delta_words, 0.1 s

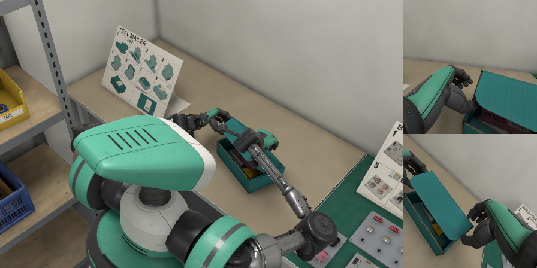R 208 1079 1023, 10 98 14, 57 -17 80, 44, tips 15 17 124, 21 74 125, 4 77 125, -12 77 121, -27 79 110. L 110 1148 1218, 73 68 -4, -30 27 -92, 42, tips 15 -19 124, 21 -77 126, 4 -76 125, -12 -77 122, -28 -79 109. Base. Camera 1269, 0 70 72, 100 0 0

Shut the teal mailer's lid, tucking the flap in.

R down 1 tipaway 0 close 2t500501501i500498500m500500500l500500500 L left 6 up 1 away 20 cw 1 close 6t499494499l501499499 B500500500
